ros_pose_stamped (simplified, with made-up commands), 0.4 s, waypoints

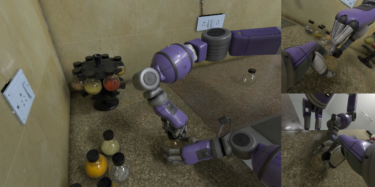R 521 -258 101, 0 -1 -100, -61 80 -1, 20, tips 15 22 124, 15 69 125, 6 45 63, -10 43 56. L 519 -258 42, 26 -82 -50, -95 -31 0, 63, tips 15 -9 124, 22 -86 125, 4 -87 125, -12 -82 122. Camera 743 64 534, -26 -78 -56, -94 34 -4
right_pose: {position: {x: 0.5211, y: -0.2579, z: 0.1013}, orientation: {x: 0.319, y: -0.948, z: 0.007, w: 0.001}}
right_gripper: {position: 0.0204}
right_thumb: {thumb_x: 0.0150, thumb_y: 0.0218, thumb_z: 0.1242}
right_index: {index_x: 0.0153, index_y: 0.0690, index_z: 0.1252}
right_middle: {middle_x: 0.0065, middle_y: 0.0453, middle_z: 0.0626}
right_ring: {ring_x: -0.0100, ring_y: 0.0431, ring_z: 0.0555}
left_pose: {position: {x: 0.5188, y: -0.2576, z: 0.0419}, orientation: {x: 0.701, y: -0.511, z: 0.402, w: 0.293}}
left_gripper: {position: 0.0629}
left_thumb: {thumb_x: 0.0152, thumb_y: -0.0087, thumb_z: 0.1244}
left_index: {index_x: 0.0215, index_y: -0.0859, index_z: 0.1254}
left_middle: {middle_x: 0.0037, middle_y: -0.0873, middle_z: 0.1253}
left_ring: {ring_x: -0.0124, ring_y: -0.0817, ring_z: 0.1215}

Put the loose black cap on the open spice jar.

right_pose: {position: {x: 0.5223, y: -0.2580, z: 0.0991}, orientation: {x: -0.078, y: -0.997, z: 0.004, w: -0.001}}
right_gripper: {position: 0.0054}
right_thumb: {thumb_x: 0.0167, thumb_y: 0.0424, thumb_z: 0.1190}
right_index: {index_x: 0.0179, index_y: 0.0496, index_z: 0.1195}
right_middle: {middle_x: 0.0065, middle_y: 0.0454, middle_z: 0.0625}
right_ring: {ring_x: -0.0100, ring_y: 0.0431, ring_z: 0.0554}
left_pose: {position: {x: 0.5189, y: -0.2574, z: 0.0421}, orientation: {x: 0.701, y: -0.510, z: 0.402, w: 0.293}}
left_gripper: {position: 0.0482}
left_thumb: {thumb_x: 0.0171, thumb_y: -0.0327, thumb_z: 0.1214}
left_index: {index_x: 0.0217, index_y: -0.0732, index_z: 0.1252}
left_middle: {middle_x: 0.0040, middle_y: -0.0794, middle_z: 0.1243}
left_ring: {ring_x: -0.0120, ring_y: -0.0784, ring_z: 0.1212}
